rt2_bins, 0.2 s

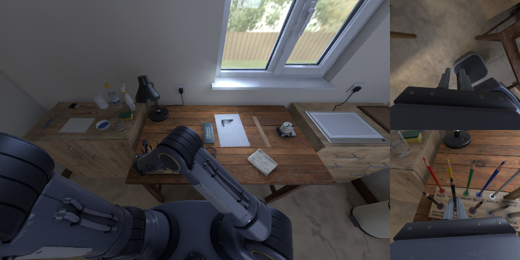R 441 255 99, 69 14 -71, 21 -98 0, 7. L 26 474 284, 0 0 -100, 77 -64 0, 23. Base. Head 0 50. Camera 49 2 780, 64 0 -77, 0 -100 0

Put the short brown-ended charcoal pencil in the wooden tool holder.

0 123 127 122 133 108 128 255 128 128 128 128 128 128 202 128 128 128 128 128
